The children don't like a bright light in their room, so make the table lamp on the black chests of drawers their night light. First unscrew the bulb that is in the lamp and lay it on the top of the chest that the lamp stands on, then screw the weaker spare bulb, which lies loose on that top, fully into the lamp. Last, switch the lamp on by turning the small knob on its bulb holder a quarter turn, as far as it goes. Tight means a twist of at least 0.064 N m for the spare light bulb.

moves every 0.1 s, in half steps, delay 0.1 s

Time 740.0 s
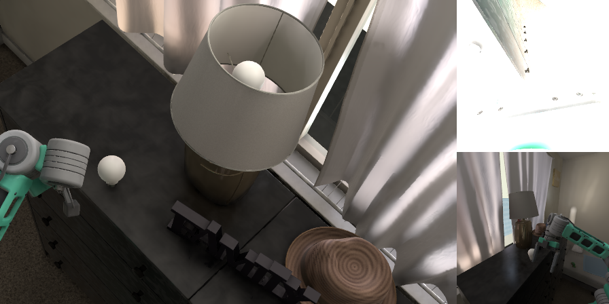C559 R448795399472590533425501434110e417768321

hold
R500494500
R500480500e500482500
R500464500e500464500
R500452500e500454500
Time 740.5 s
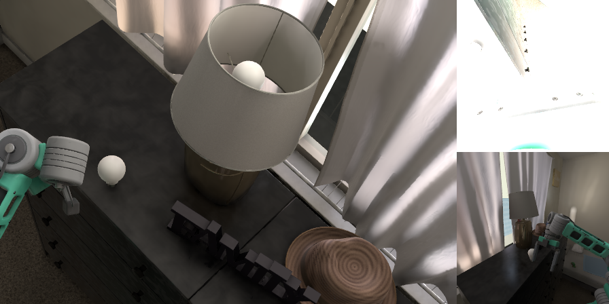C559 R448791399472590533425501433110e417764321

R500452500e500456500
R500456500e500456500
R500470500e500460500
R500488500
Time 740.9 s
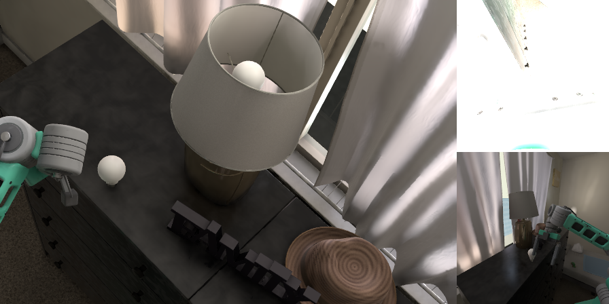C559 R448783399472590533425501434110e417757321

hold
hold
hold
hold
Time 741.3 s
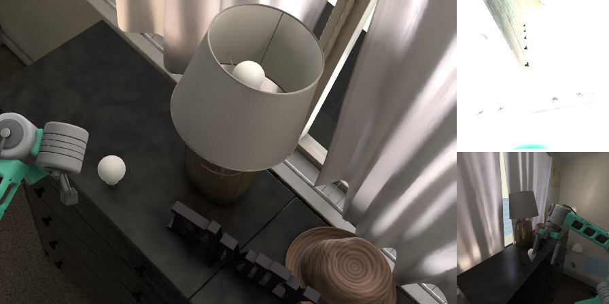C559 R448782399472590533425501434110e417755321

R509496495493508491497
R519494490488516483492
R527486493488522477500
R532480499495528473487
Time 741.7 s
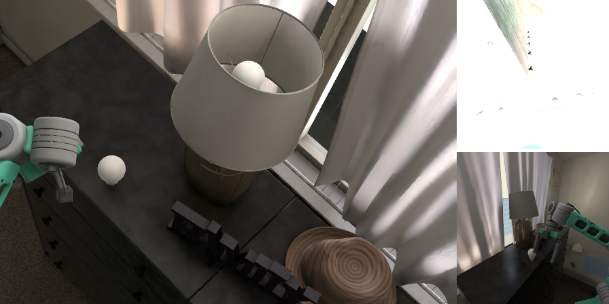C559 R451781398484594529419505441109e415753318

R533472508503532472500
R531466509509532475491
R533462511514532477500
R535466512518532480494
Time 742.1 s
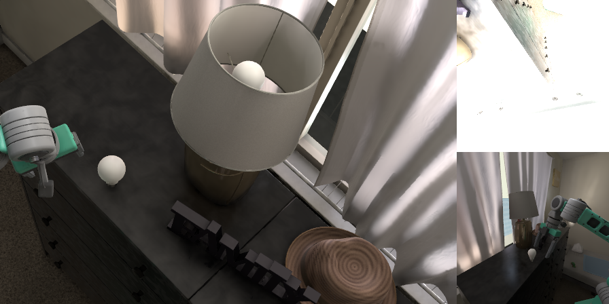C559 R457775400506594533411520458091e413752312

R535468512522532480500
R537472510522530480495
R539474510522528478500
R543476513523528474494
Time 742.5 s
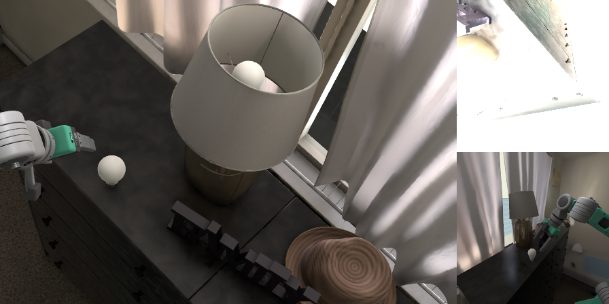C559 R466768402530584544409540487080e410752304

R545474513526530466500
R551472513530532461493
R555466514539534456500
R559460516547534453500
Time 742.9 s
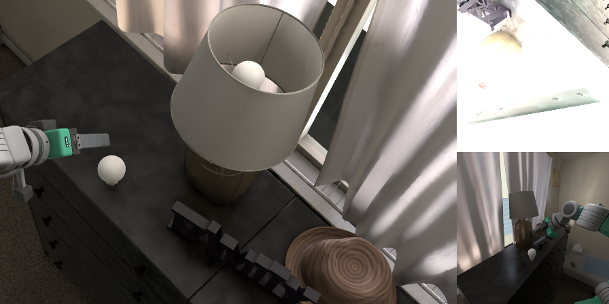C559 R477762405561561550423562518067e410754296

R558460518558528450500
R558464520565522451500
R556466518569514453500
R555470516571508453500
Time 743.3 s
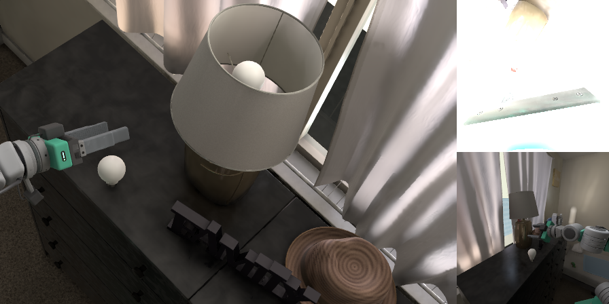C559 R489754409583512554452565559067e410757289

R545472511567498457500
R536474504556492460500
R524482499544490468500
R512492499529492477500
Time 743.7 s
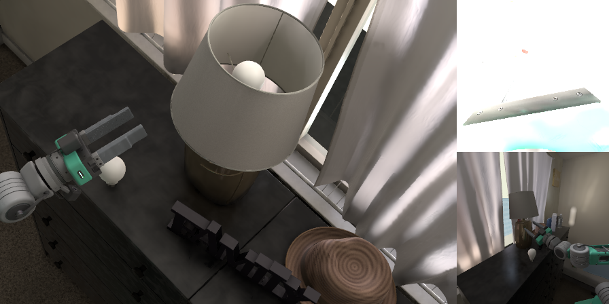C559 R496748410580471553464548580067e408758293

R504496498515494488500
R502498498
Re500510502
hold
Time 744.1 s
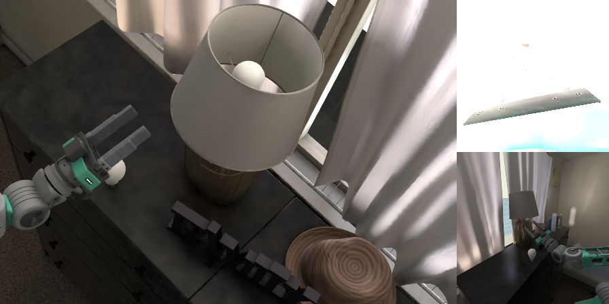C559 R497748410575459552465543583067e407758296

hold
R514498499501496506500
R526496497503490512500
R541494494506484517500
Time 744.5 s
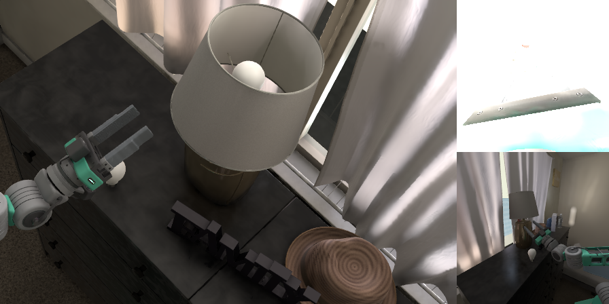C559 R500747410575462554461540583067e406759295

R547492493508482517500
R555492496511480513500
R559490496513478509500
R562488498514480505500
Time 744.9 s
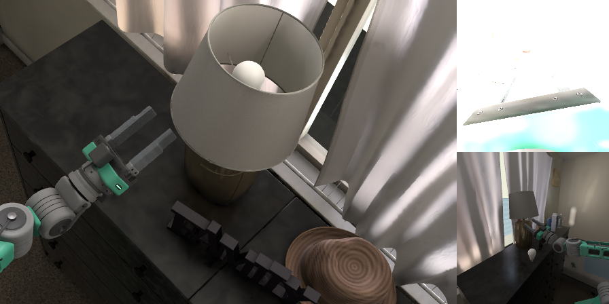C559 R511745409570464562446529579067e402758298

R560486500514482501500
R558482502514486497500
R556480504515488493500
R552478507513492493500
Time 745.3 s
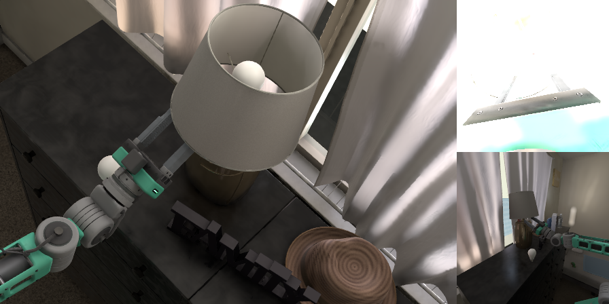C559 R523742410563457565438522575067e409757308

R545478509511496493500
R537476510511498491500
R535478512509500493500
R533478511509502493500
